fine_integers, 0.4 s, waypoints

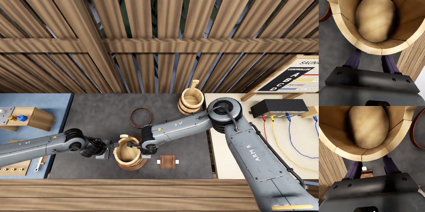R 281 85 915, -1 18 -98, 100 0 -1, 60. L 280 274 916, 0 -18 -98, -100 0 0, 61. Base. Head 0 66. Camera 219 0 1708, 41 0 -91, 0 -100 0
28057,8470,91518,-21235,-21236,-1764,6012,28018,27369,91615,21260,-21240,1913,6055,0,0,0,-7,11520

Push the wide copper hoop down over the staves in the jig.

28041,9257,87410,-21129,-21067,-2107,5952,28072,26526,87479,21078,-21149,2216,5993,-2,7,-1,-1,11522
